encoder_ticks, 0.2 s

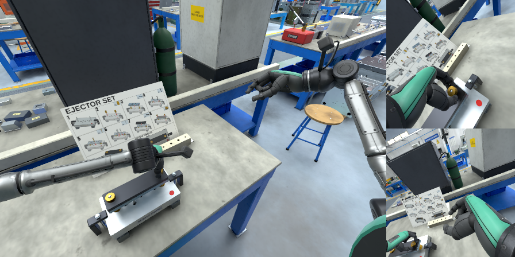R joints 21 44 14 93 88 -76 24, 517 -329 365, 6 84 -54, 100 -8 0, 16, tips 15 25 124, 15 68 125, 6 44 74, -10 40 66, -22 39 60. L joints 73 27 -95 102 34 -72 81, 471 -7 145, -1 0 -100, -99 10 1, 20, tips 15 -27 124, 24 -62 125, 7 -63 125, -10 -41 61, -21 -40 55. Torso joints 370. Base. Head -15 39. Camera 93 -21 638, 74 -20 -65, -26 -97 1
2286,2545,2202,3106,3047,1186,2322,16,15,25,124,15,68,125,6,44,74,-10,40,66,-22,39,60,2874,2354,965,3213,2433,1231,2970,20,15,-27,124,24,-62,125,7,-63,125,-10,-41,61,-21,-40,55,370,0,0,2048,1878,2492

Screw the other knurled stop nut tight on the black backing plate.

2287,2546,2202,3105,3047,1185,2322,15,15,26,124,15,69,125,6,44,74,-10,40,65,-21,39,59,2904,2416,943,3215,2530,1437,2700,6,16,-43,120,23,-55,123,6,-56,122,-10,-41,58,-21,-40,54,370,0,0,2048,1878,2491
